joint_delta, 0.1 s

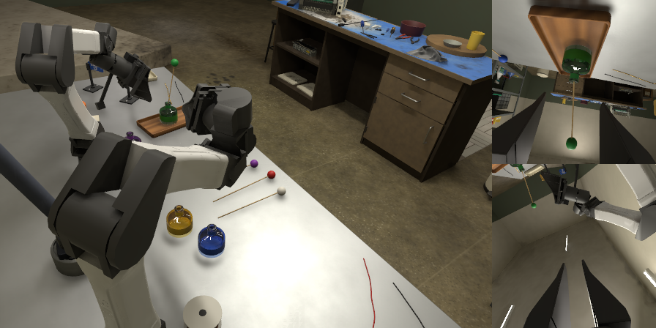R joints 38 -2 124 -44 31 22, 280 72 283, -14 98 11, -97 -16 20, 23. L joints -64 -26 135 34 48 -42, 257 496 122, 79 11 -60, -14 99 0, 75. Camera 76 -588 659, 38 71 -60, 90 -42 7

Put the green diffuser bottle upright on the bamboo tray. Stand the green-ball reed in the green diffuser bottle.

done
